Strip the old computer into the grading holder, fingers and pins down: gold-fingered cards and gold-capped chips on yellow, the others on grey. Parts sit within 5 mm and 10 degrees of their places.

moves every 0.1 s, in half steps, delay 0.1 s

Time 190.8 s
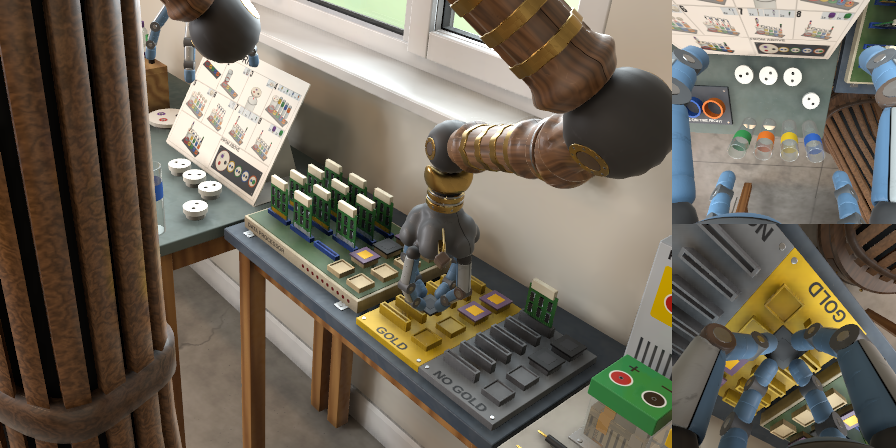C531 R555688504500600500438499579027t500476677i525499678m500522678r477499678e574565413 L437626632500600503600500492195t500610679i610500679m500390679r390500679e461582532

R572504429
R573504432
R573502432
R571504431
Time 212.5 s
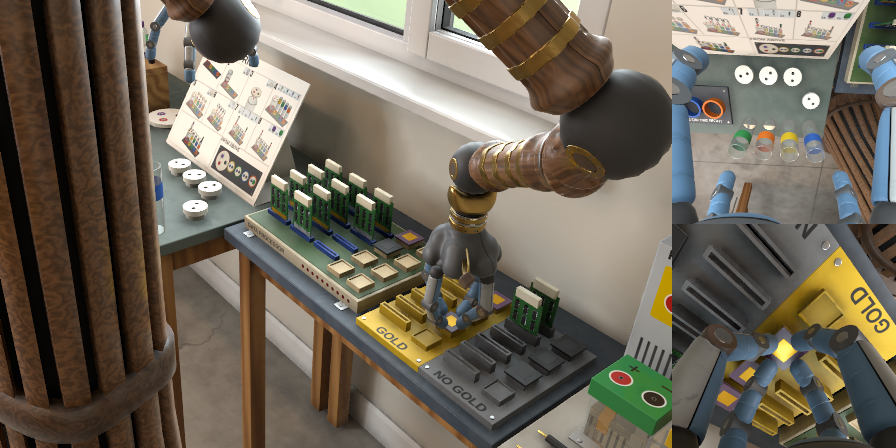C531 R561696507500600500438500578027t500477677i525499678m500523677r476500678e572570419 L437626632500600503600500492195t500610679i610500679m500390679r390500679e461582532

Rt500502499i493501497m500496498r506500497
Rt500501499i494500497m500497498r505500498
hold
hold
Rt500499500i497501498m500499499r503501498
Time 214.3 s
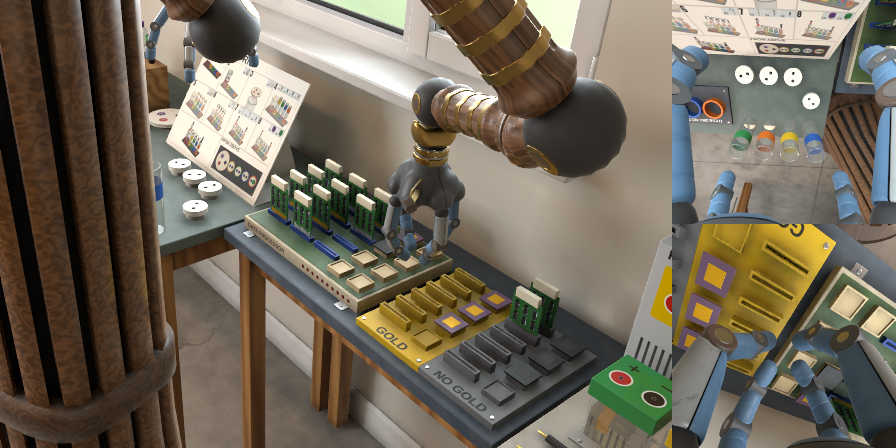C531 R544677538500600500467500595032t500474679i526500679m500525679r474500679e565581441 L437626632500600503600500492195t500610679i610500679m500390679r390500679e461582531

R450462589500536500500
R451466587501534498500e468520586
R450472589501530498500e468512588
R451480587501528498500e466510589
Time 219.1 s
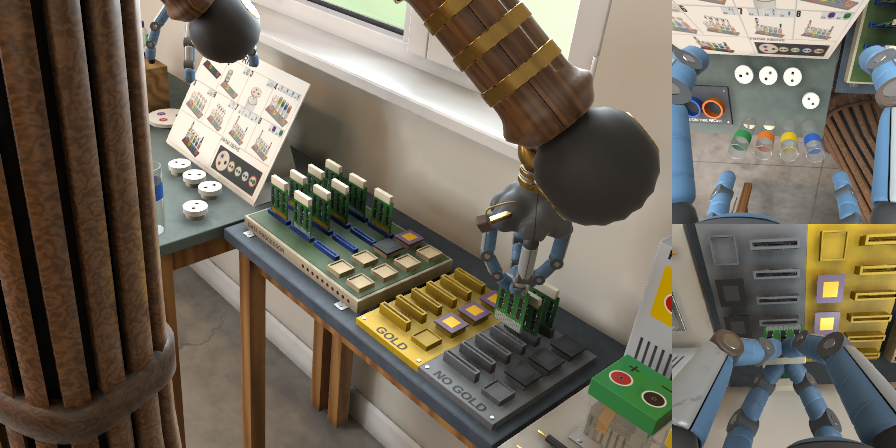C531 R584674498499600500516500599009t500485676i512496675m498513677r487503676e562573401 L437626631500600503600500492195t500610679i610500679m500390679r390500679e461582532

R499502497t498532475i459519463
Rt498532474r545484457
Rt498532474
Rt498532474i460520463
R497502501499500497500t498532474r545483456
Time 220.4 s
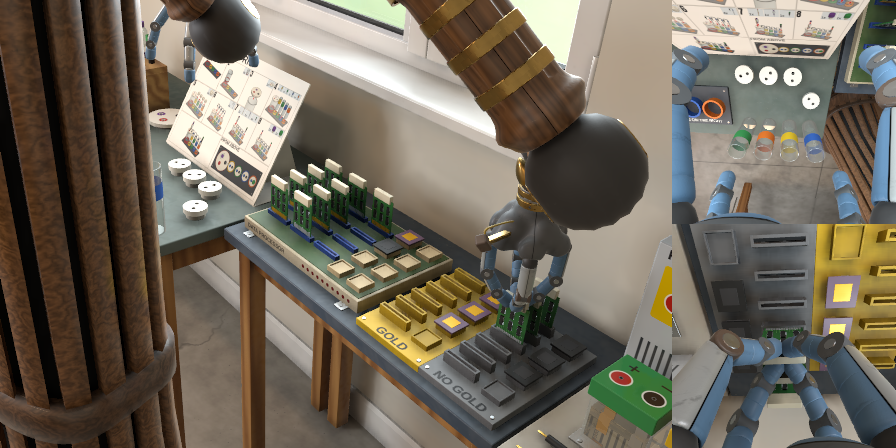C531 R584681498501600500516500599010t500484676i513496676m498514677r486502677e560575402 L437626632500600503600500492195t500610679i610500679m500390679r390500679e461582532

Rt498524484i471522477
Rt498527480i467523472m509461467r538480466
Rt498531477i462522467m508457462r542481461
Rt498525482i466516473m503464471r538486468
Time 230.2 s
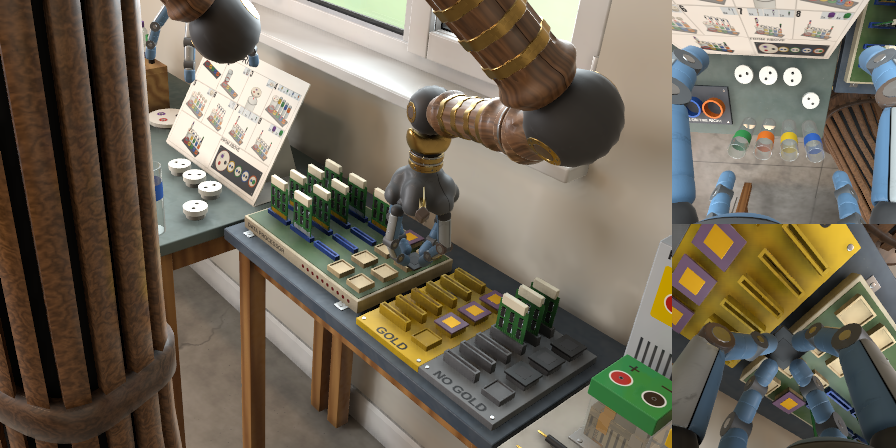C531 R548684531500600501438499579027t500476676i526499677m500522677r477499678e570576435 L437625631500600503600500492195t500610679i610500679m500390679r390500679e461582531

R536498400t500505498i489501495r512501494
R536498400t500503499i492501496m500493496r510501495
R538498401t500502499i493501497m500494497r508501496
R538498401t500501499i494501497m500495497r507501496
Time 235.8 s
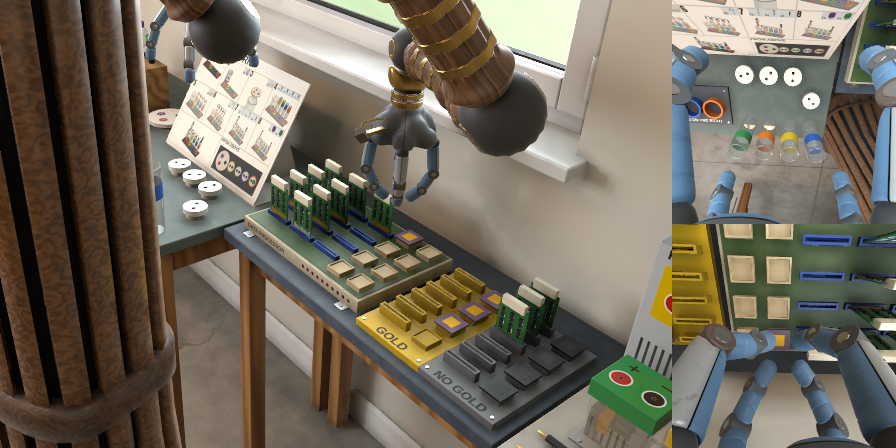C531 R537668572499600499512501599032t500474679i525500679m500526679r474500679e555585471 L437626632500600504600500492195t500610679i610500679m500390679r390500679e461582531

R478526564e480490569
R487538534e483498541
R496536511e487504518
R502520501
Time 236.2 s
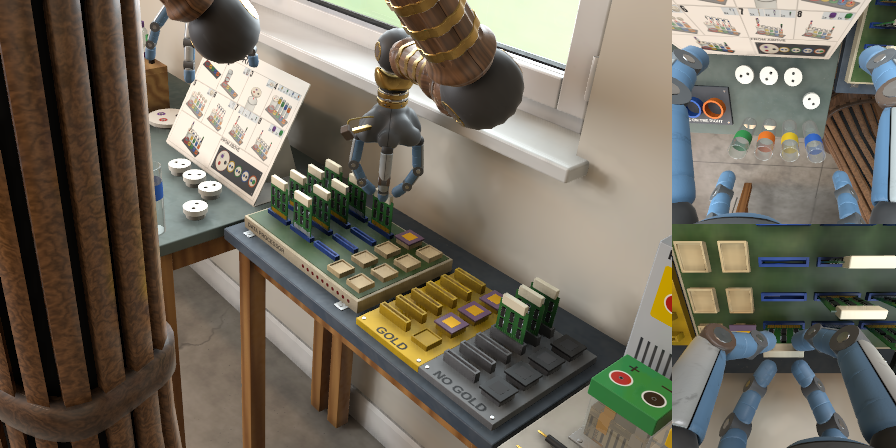C531 R534676582500600499512501599032t500474679i525500679m500526679r474500679e551584481 L437626632500600503600500492195t500610679i610500679m500390679r390500679e461582531

hold
hold
R499498497
Rt500503500i497500500m500497500r503500500
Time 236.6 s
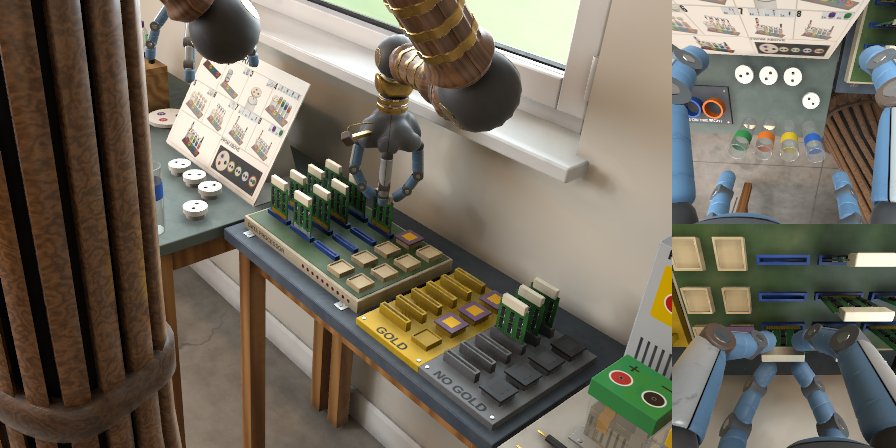C531 R534676582500600500512500599032t500474679i525500679m500526679r474500679e551584481 L437626632500600503600500492195t500610679i610500679m500390679r390500679e461582531

Rt500505500i496500500m500496500r504500500
Ri495500500m500495500r505500500
Rt500505500i495500500m500495500r505500500
Rt500505500i495500500m500495500r505500500
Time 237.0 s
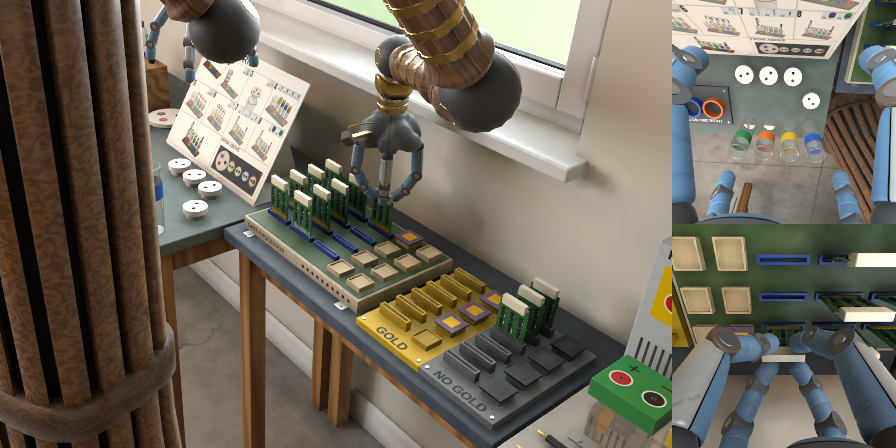C531 R534676582500600500512500599024t500479679i522500679m500522679r478500679e551585480 L437626632500600503600500492195t500610679i610500679m500390679r390500679e461582531

Rt500500499i495500500m500495500r505500500
Rt500499500i500500499m500495500r505500500
Rt500510495i487500493m500488493r512500493
Rt500524487i468501479m500470479r530500479
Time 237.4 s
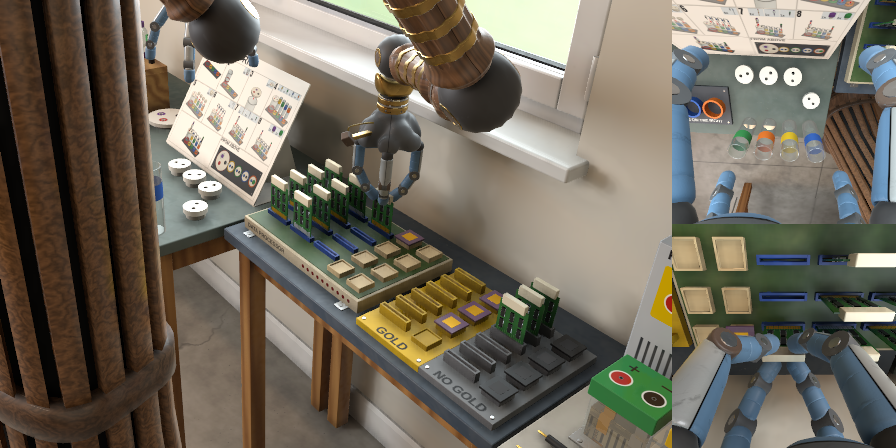C531 R534676582500600500512500599019t500479679i520499679m500518680r482500680e551585480 L437626632500600503600500492195t500610679i610500679m500390679r390500679e461582531

Rt500530481i460501471m501464471r537499471
Rt500529480i463503471m503464472r536497471
R499488502t500530477i462505468m504461466r540496466
R499480502t500533475i459505464m504457462r543495461
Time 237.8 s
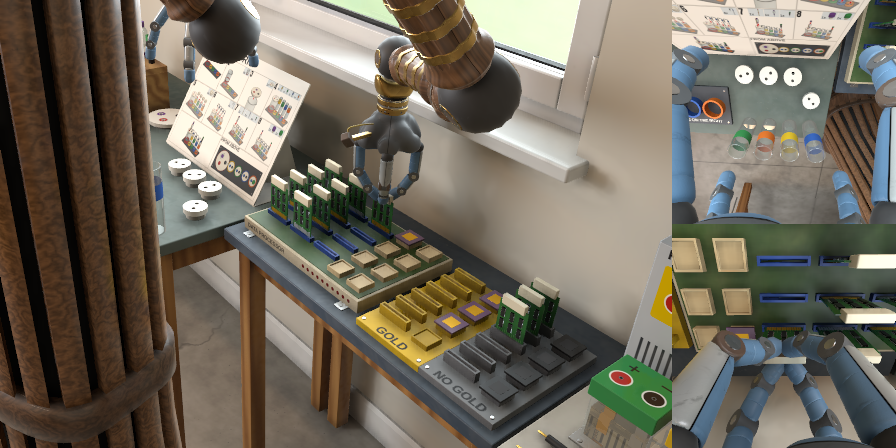C531 R534676582500600500512500599010t500485677i512497676m497514676r486503677e551585480 L437626632500600503600500492195t500610679i610500679m500390679r390500679e461582531

R498470499t500534473i458505461m504455458r545494458
R501468494t500533474i458506462m504455459
R517468480t500528479i464507470m504461467r539492467
R533474464t500524484i470508477m504467475r533491474
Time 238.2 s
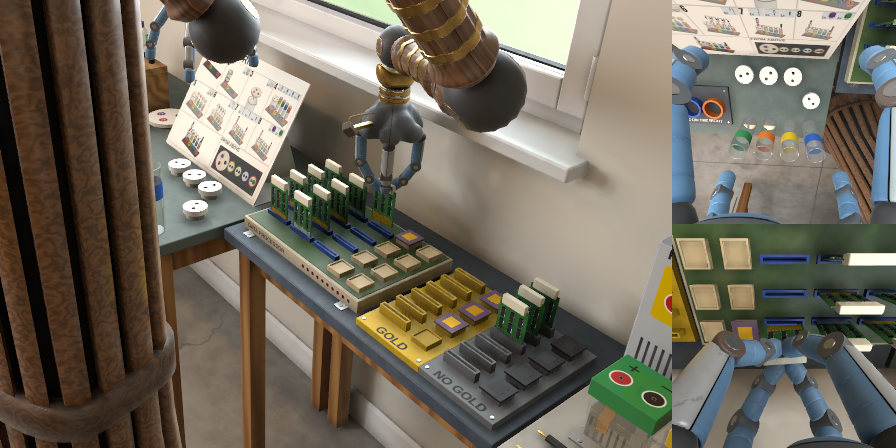C531 R536670580500600501512499599009t500486677i512496676m498514676r487504676e553584478 L437626632500600503600500492195t500610679i610500679m500390679r390500679e461582531

R554488444498502499500t500525482i468509475m504465472r535490472e526498448
R568500429t500529479i464509470m504461467r539490467e527500435
R576502424500502500500t499526482i468510475m505465472r535490472e522502427
R574504423t499529479i464510470m505461468r539489467e520500428
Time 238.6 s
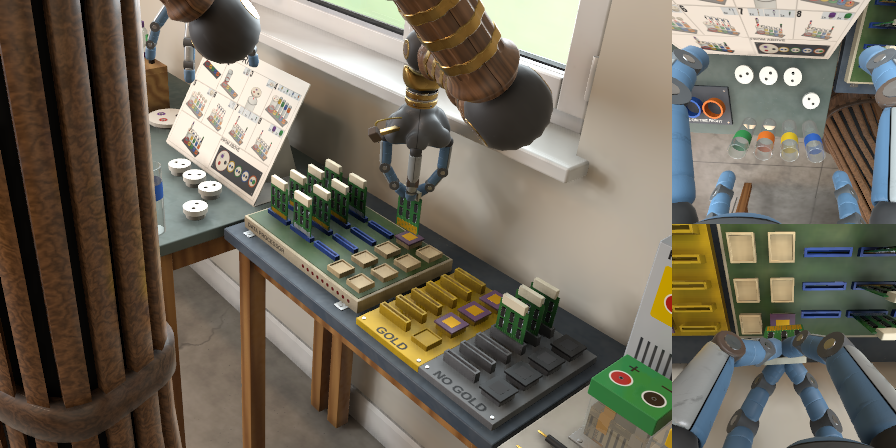C531 R548669568500600501513499599009t500485677i512496676m498514676r486504676e558584467 L437626632500600503600500492195t500610679i610500679m500390679r390500679e461582531

R574504423498502499500t499532476i460510465m504457462r543489461e518496434
R576504424498504499500t499531476i461510466m505458463r542489462e516494438
R574504426t499532476i460511465m505457462r543488461e514492441
R566506432497502501500t499531476i461511466m505458463r542488462e512492449
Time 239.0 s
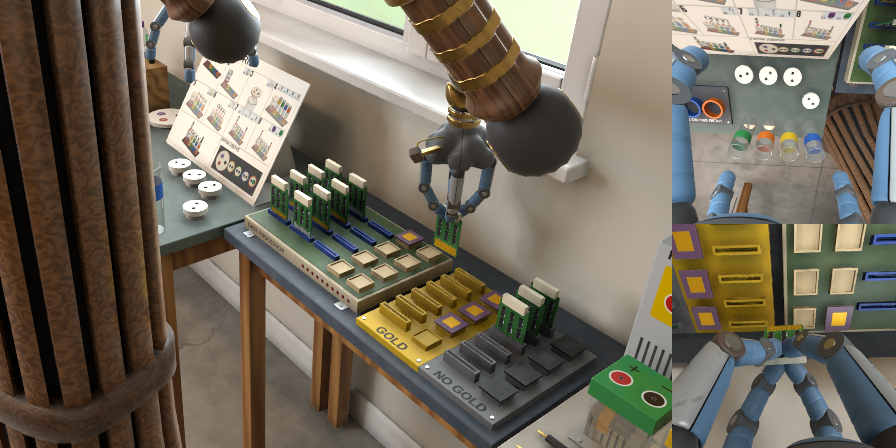C531 R568670549500600501515499599009t500486677i512496676m498514676r487504676e562584445 L437626632500600503600500492195t500610679i610500679m500390679r390500679e461582531

R546518450t499526481i467513474m505464471r536486470e504496470
R526526471t499524484i471514478m506467475r533485474e500500488
R510516487t499526482i468514475m506465472r535485471
Rt499524484i470514478m506467475r533485474
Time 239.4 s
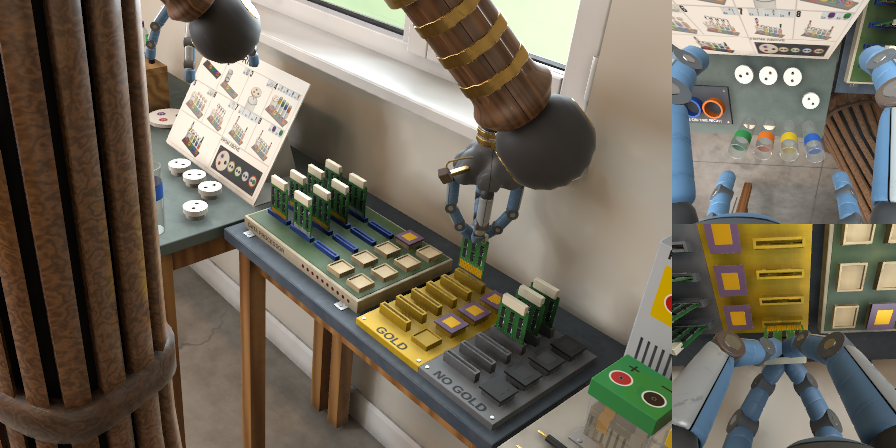C531 R575674541500600500516500599010t500485677i512496676m498514676r486503676e562584439 L437626631500600503600500492195t500610679i610500679m500390679r390500679e461582532

Rt499524483i470515477r533484473
Rt499524483
R496498500
R496502500500502500500t499525483i470516477m507467475r533483473
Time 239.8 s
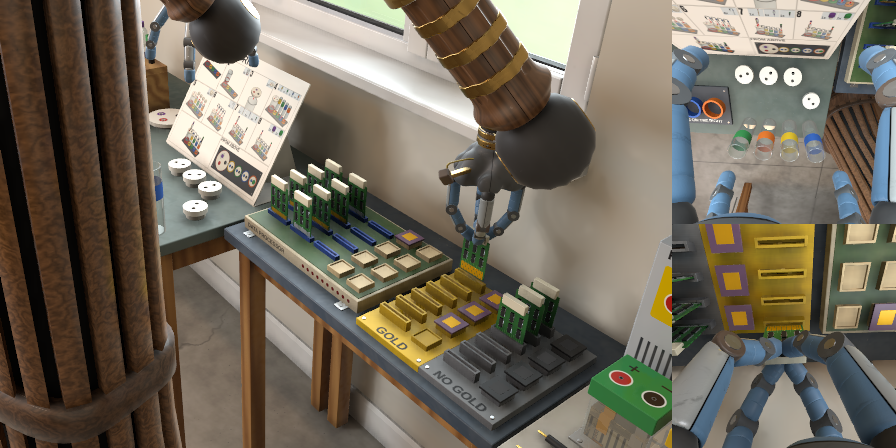C531 R575674541500600500515500599010t500485677i513497676m498514676r486503676e562584439 L437626632500600503600500492195t500610679i610500679m500390679r390500679e461582531

R497504501498504499500t499525483i470517477r533482473
R497508501t499525483
R496514500t499525483
R497518498t499525483i470518477r534481473
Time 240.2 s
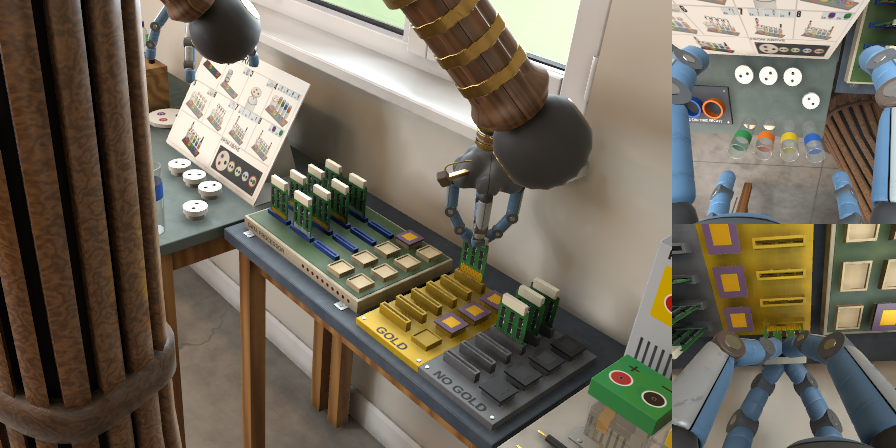C531 R575677541500600499517501599010t500485677i513497676m498514676r486503676e561585441 L437626632500600503600500492195t500610679i610500679m500390679r390500679e461582531

R498518499t499525483r534480472
R498516499t498525483m508467475
R498512499t498525483i471519477
R496506500t498525483r534479472
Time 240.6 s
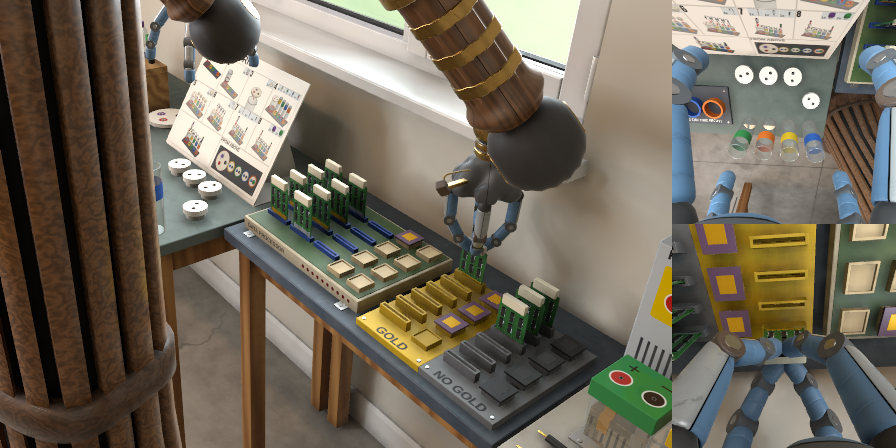C531 R575681541500600499517501598010t500485677i513497676m498514676r486503677e560585441 L437626632500600503600500492195t500610679i610500679m500390679r390500679e461582531

Rt498525483i471520477
Rt498528480i466519472m508463470r538480467
Rt498531476i462519467m508459464r542480461
Rt499524483i467510474m504467475r537488469
Rt500507496i491504495m502490494r511496494
Rt500499500i501500500m500501500r499500500
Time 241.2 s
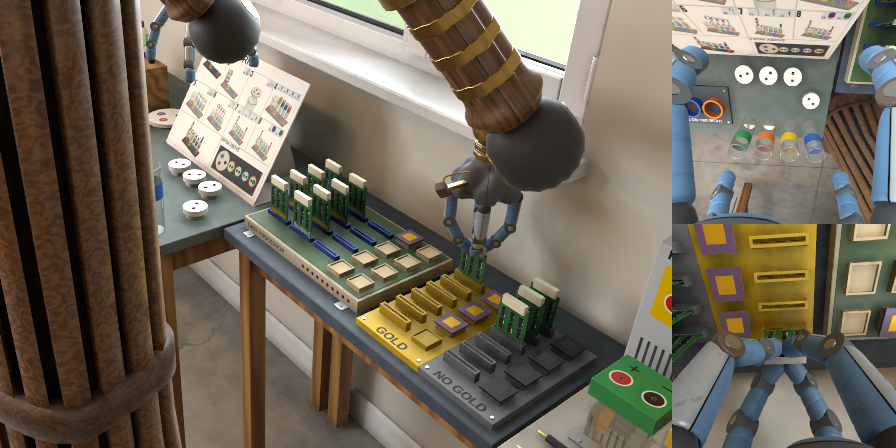C531 R575681541500600499517501599010t500485677i512496676m498514676r486503677e560586441 L437626632500600503600500492195t500610679i610500679m500390679r390500679e461582531

Rt500499500i502501500m500501500r499500500
Rt500499500i502501500m501502500r499499500
Rt500498500i502501500m501502500r498499500
Rt500496500i504502501m501504500r496499500
Rt500496499i505502500r496498499
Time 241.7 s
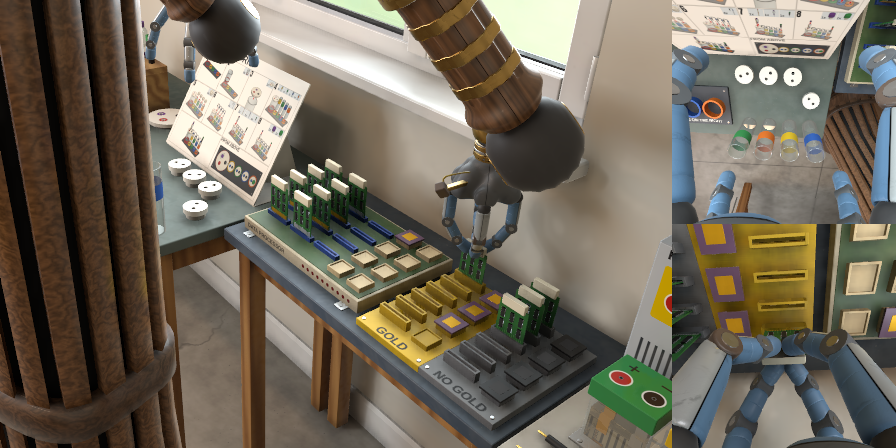C531 R575681541500600499517501598017t500481678i515495676m497517677r483504677e560586441 L437626632500600503600500492195t500610679i610500679m500390679r390500679e461582531

R498498499
Rt500499500r498499500
R498496499t500499501i503501501m501502501r498499501
R498488499i503502502m502503501r497499502
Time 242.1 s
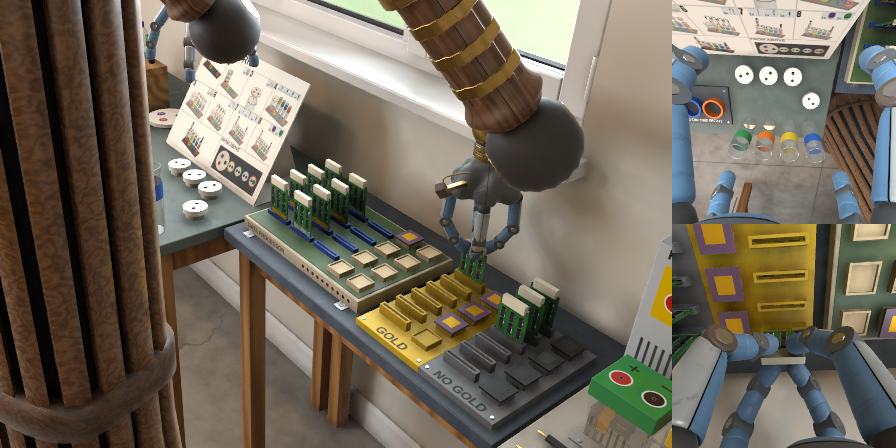C531 R575681541500600499517501599023t500478677i520497676m498520677r479502677e560586441 L437626632500600503600500492195t500610679i610500679m500390679r390500679e461582531

R498478499t500494501i508502502m502508501r493499502
R496470502t500493501i508502501m501508501r492499501
R492466505500498500500i507501501r494499501
R486468512500492500500
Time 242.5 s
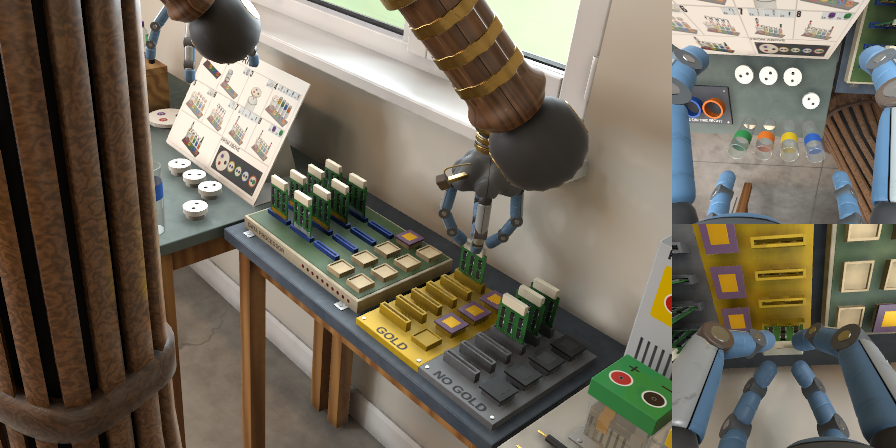C531 R574675542500600499516501599038t500471679i528500678m500528678r472501678e561585441 L437626632500600503600500492195t500610679i610500679m500390679r390500679e461582531

R480474518500484500500e516484521
R469482528500478500500e517484531
R464492537500476500500e513488540
R461500538500472500500
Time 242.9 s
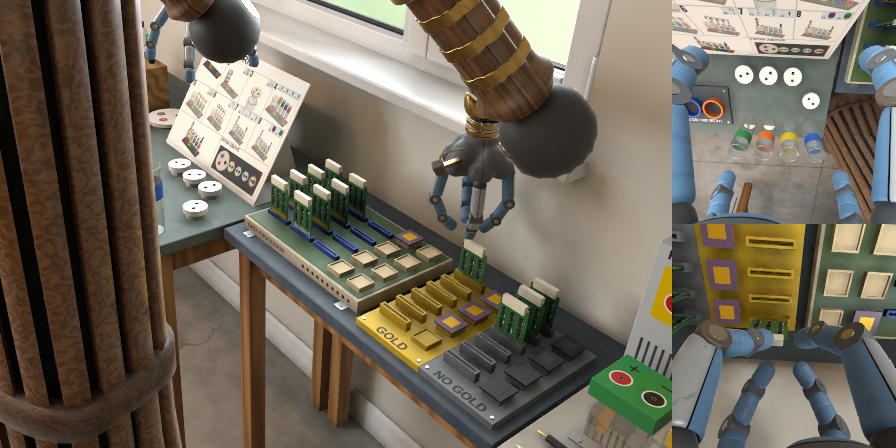C531 R569672548500600499501501600039t500471679i529500679m500529678r471500679e564582446 L437626632500600503600500492195t500610679i610500679m500390679r390500679e461582531

R463504539500470500500
R463512539502468501500
R464518537502468501500
R463520534500468500500
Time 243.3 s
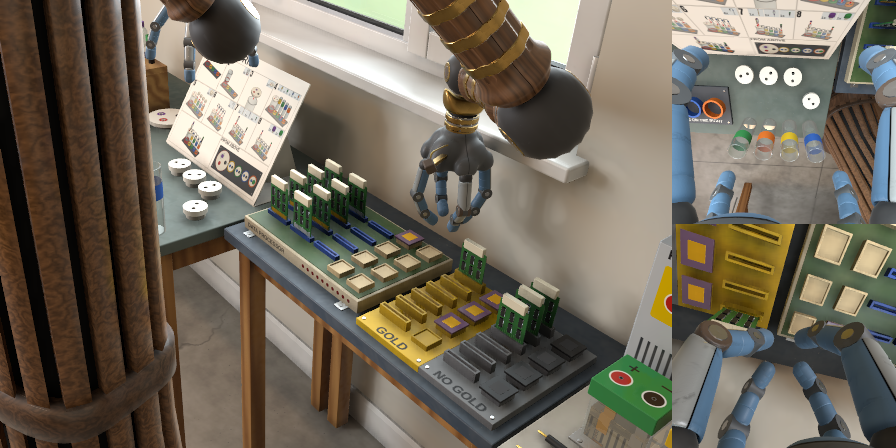C531 R562674556500600499480501598039t500471679i530500679m500529678r471500679e565581453 L437626632500600503600500492195t500610679i610500679m500390679r390500679e461582531

R463520534500468500500
R465520535503468499500
R465522535503470499500
R466524533500472500500e493490551
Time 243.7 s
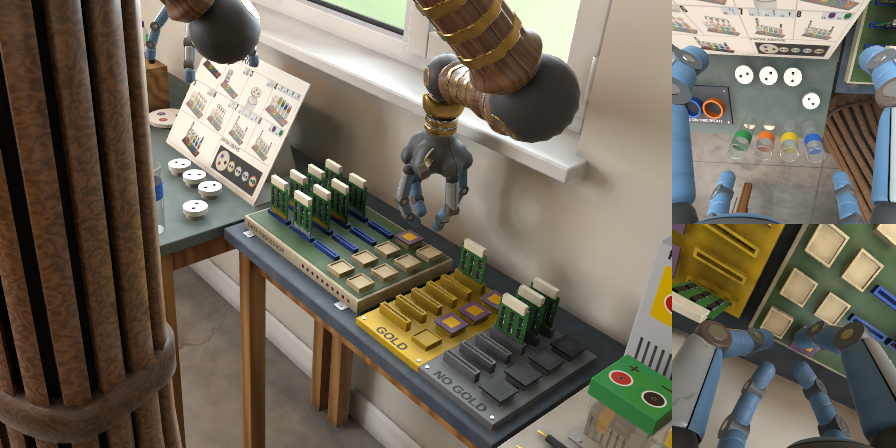C531 R555679564500600500456500590039t500471679i530500679m500529678r471500679e564580463 L437626632500600503600500492195t500610679i610500679m500390679r390500679e461582531

R470524531500474500500
R477524523503478499500
R482526515503484499500
R491524507502492501500
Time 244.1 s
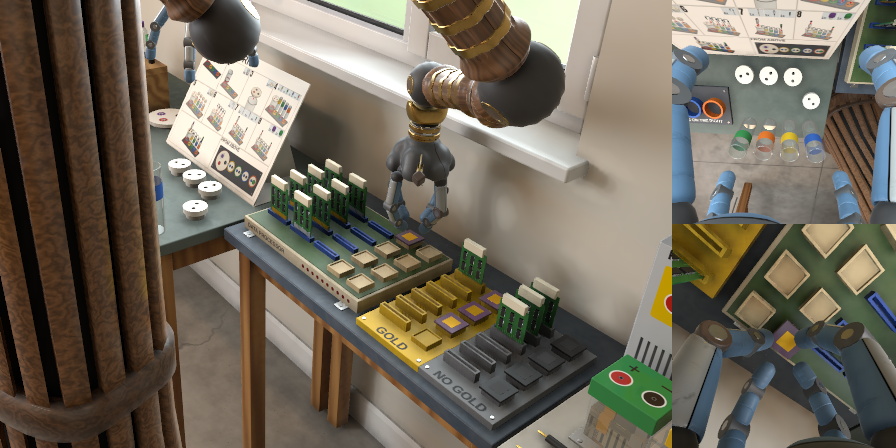C531 R549686571500600500439500579039t500471679i530500679m500529678r471500679e561579474 L437626632500600503600500492195t500610679i610500679m500390679r390500679e461582531

R496516502
R498506499
R498500499501500498500
R498498499
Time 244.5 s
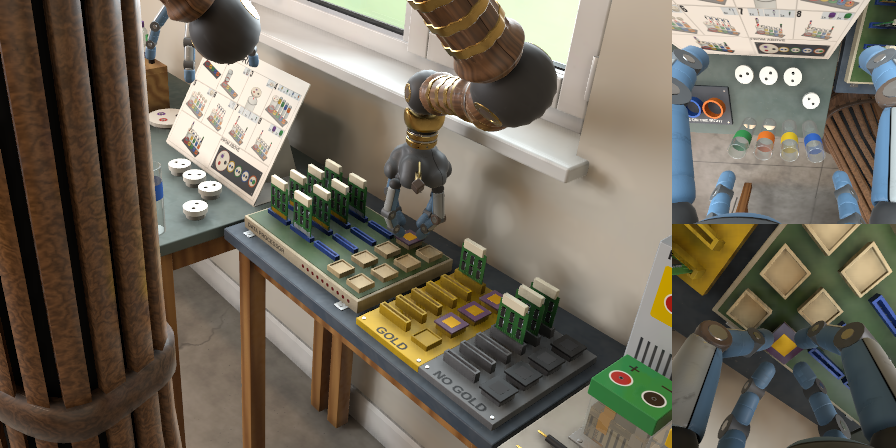C531 R548689571500600500438500579039t500471679i530500679m500529678r471500679e560580474 L437626632500600503600500492195t500610679i610500679m500390679r390500679e461582531

hold
R498500499
R498508499
R497516498
R497516498
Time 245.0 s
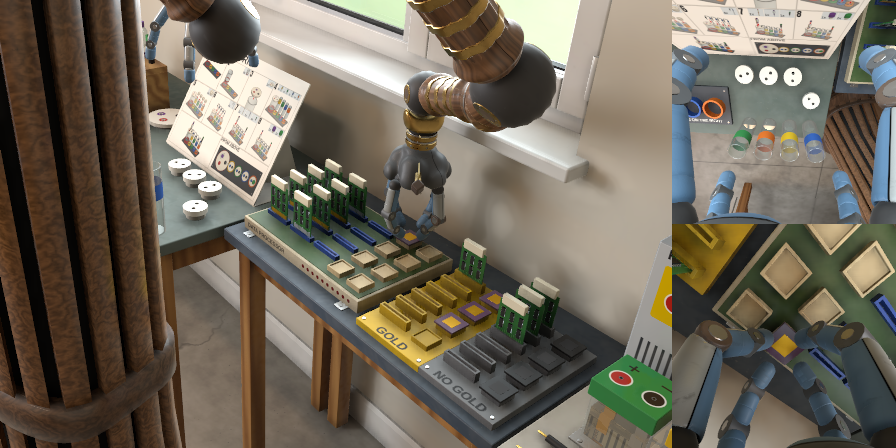C531 R549690571500600500438500579039t500471679i530500679m500529678r471500679e560580475 L437626632500600503600500492195t500610679i610500679m500390679r390500679e461582531

R497510498
R498504499
hold
hold
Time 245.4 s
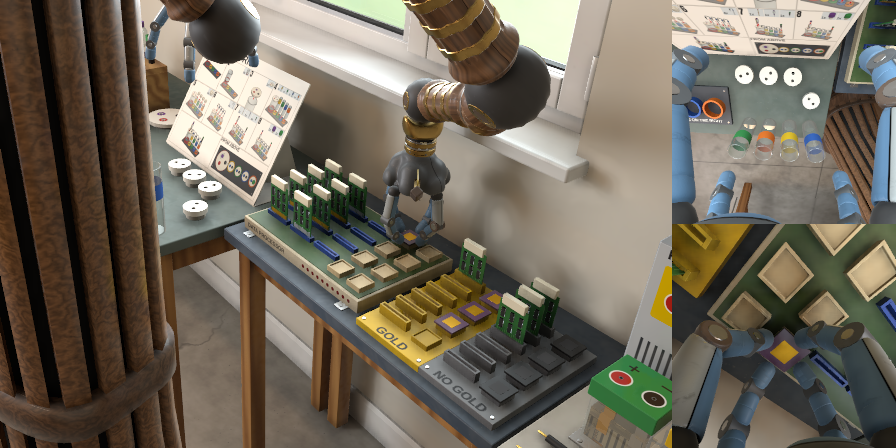C531 R548693571500600500438500579039t500471679i530500679m500529678r471500679e558581475 L437626632500600503600500492195t500610679i610500679m500390679r390500679e461582531

Rt500503500m500498500r503500500
Rt500505500m500496500r505500500
Rt500500501
Rt500501499i498500499m500499499r502500499
Rt500505497i492500497m500493496r507500496
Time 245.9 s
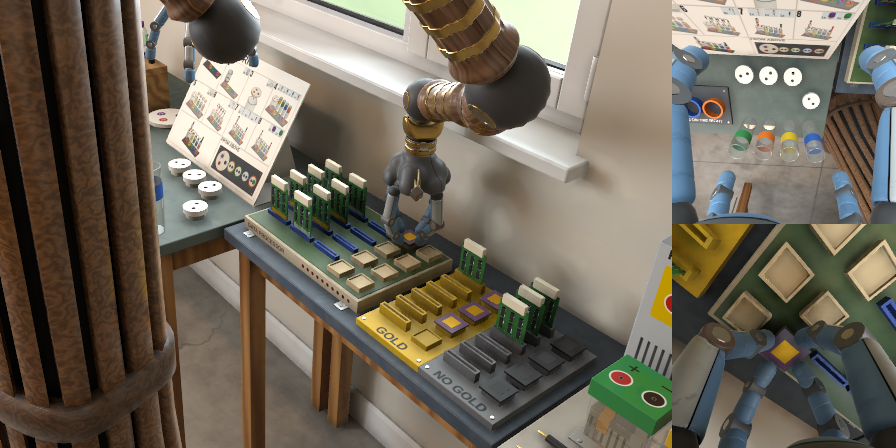C531 R548693571500600500438500579037t500472679i529500678m500528679r473500679e559581475 L437626632500600503600500492195t500610679i610500679m500390679r390500679e461582531

Rt500507497i491500497r508500496
Rr507500497
Rm500495499
R498500499i494500497m500494498r506500497
Rt500502499i493500497m500493498r507500497
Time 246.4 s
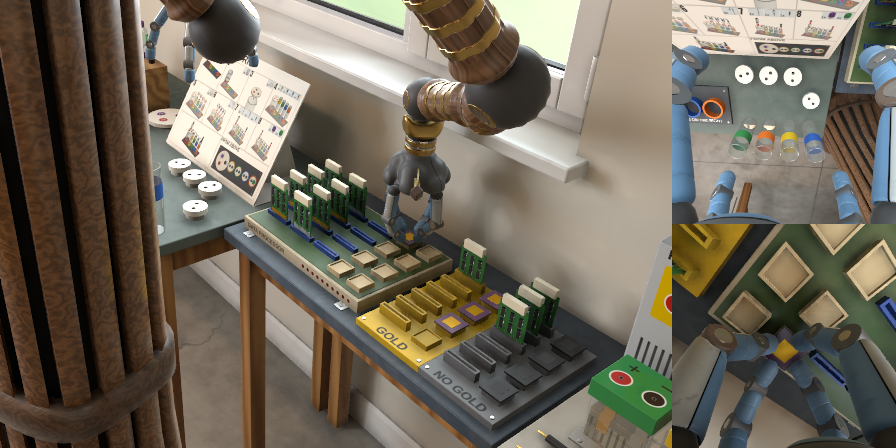C531 R548692571500600500438500579027t500478677i526499677m500524677r477500677e559581475 L437626632500600503600500492195t500610679i610500679m500390679r390500679e461582531

Rt500503498i492501496m500493496r509500496
Rt500504498i491501496m500492496r510500496
Rt500505498i489501495m500490495r511500495
Rt500506497i488501494m500489495r512500494
Ri487501494m500488494r513500493
R498498499t500507496i486501493m500487493r514500492
Rt500508496i485501493m500486493r515500492
Rt500509495i484501492m500485492r517500491
Rt500510495i483501491m500484491r518500490
Rt500510494i481501490m500483490
Rt500511494m500481490r520500489
Rt500512494i479501489m500480489r521500488
Rt500513493i478501488m500479488r522500487
R499496497i477501487m500478487r523500486
Rt500514492i476501487r524500486
R498494499i475501486m500476486r525500485
Rt500515491i474501485m500475485r526500484
R498492499t500516490i473501484m500474484r527500483
Rt500517490i472501483m500473483r528500482
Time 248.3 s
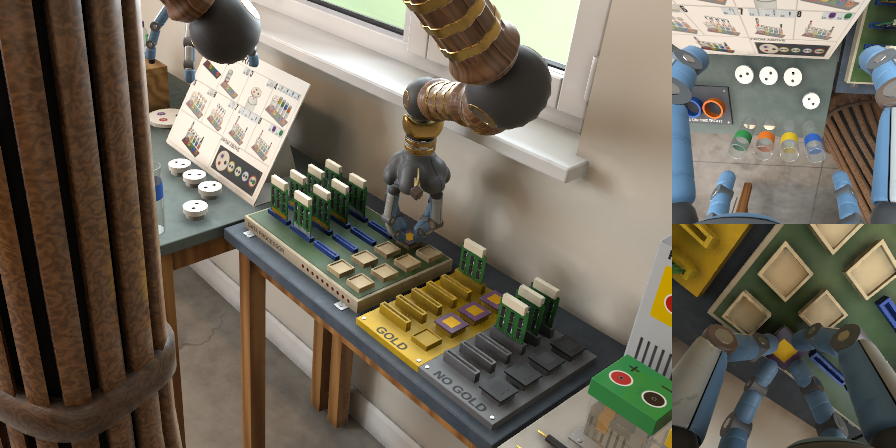C531 R548692571500600500438500579026t500478677i525499678m500523677r477500678e559581475 L437626632500600503600500492195t500610679i610500679m500390679r390500679e461582531

R498492496t500518489i471501482m500472482r529500481
R497496498i470501481m500471481r530500480
R498496499
R498494499
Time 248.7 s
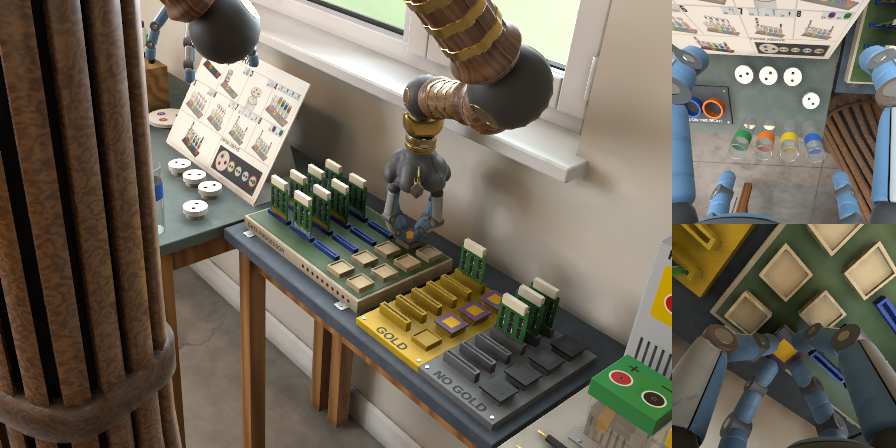C531 R548691571500600500438500579026t500478677i525499678m500523677r477500678e559580475 L437626632500600503600500492195t500610679i610500679m500390679r390500679e461582531

R498492499
R497492498
R497490498
R498488499
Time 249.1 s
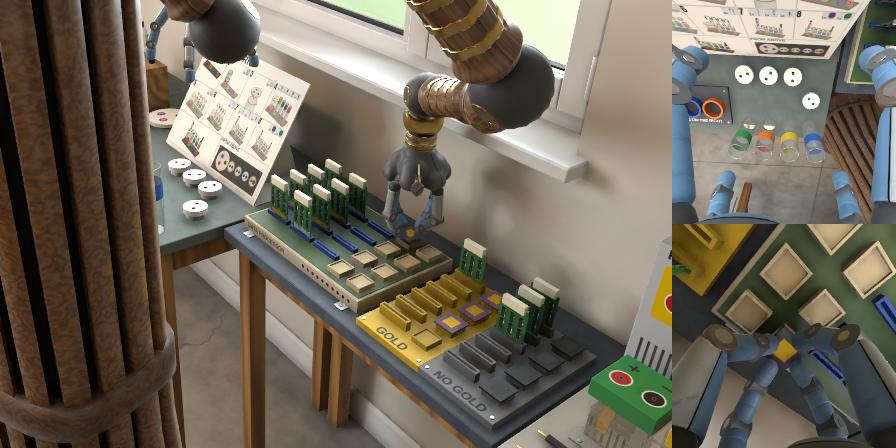C531 R548690571500600500438500579026t500478677i525499678m500523677r477500678e560580474 L437626632500600503600500492195t500610679i610500679m500390679r390500679e461582531

R500488500
R498492499
hold
hold
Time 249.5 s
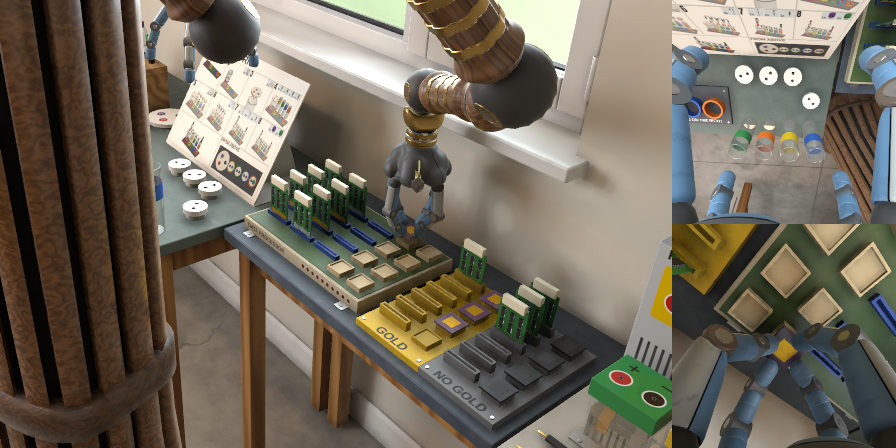C531 R548688571500600500438500579026t500478677i525499678m500523677r477500678e560580474 L437626632500600503600500492195t500610679i610500679m500390679r390500679e461582531

R498496496
R499486483t500515491i475501485m500476485r525500484
R499478462t500512493i479501488m500480488r522500488e517494471
R499484434t500510494i482501490m500483490r519500490
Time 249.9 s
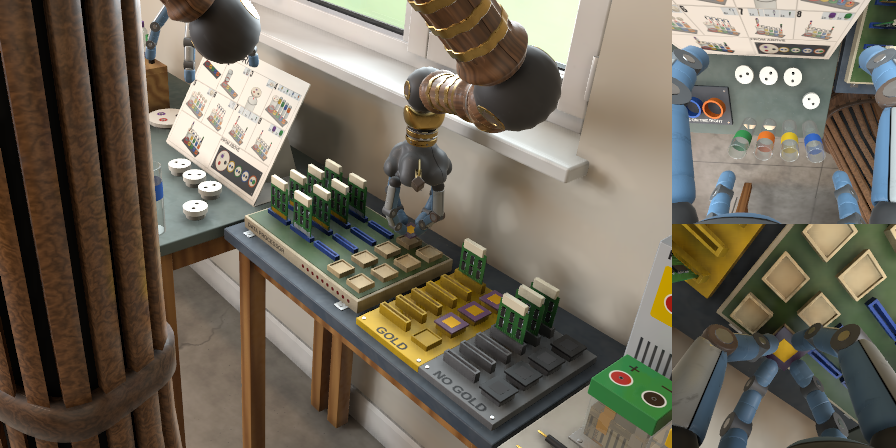C531 R548686569500600500438500579026t500478677i525499678m500523677r477500678e561580472 L437626632500600503600500492195t500610679i610500679m500390679r390500679e461582531

R499498411t500509495i484501491m500485491r516500491
R501506401t500508496i486501492m500487493r515500492
R502506399t500507496i487501493m500488493r514500493
R499506400t500506497i488501494m500489494r513500493e511496418
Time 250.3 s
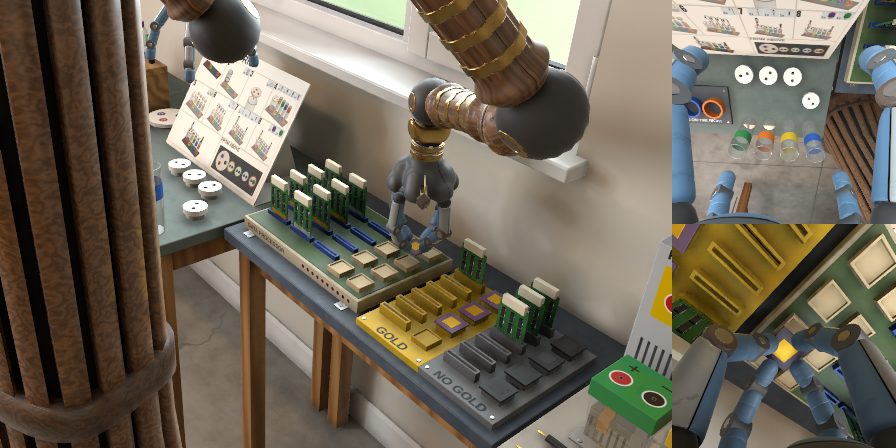C531 R549686546500600501438499579027t500478677i526499678m500523677r477500678e565581448 L437625631500600503600500492195t500610679i610500679m500390679r390500679e461582531

R499508400r512500494
R499508400m500490495
R499506400t500505497i489501495
R499506400r511501494
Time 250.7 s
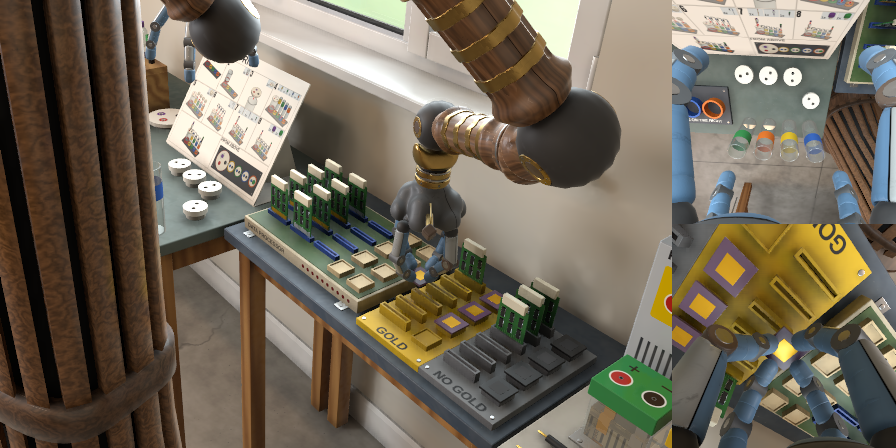C531 R549688524501600501438499579027t500478677i526499678m500523677r477499678e566579428 L437626632500600503600500492195t500610679i610500679m500390679r390500679e461582532

R501506401
R500506402
R500510409
R499520434m500491495
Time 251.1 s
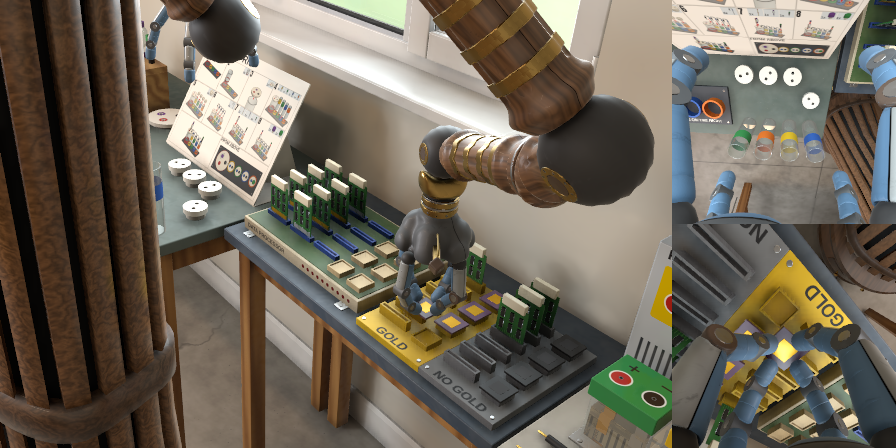C531 R549690502501600501438499579027t500478677i526499678m500523677r477500678e566573410 L437625631500600503600500492195t500610679i610500679m500390679r390500679e461582532

R499526462i490501495
R498518485
hold
hold
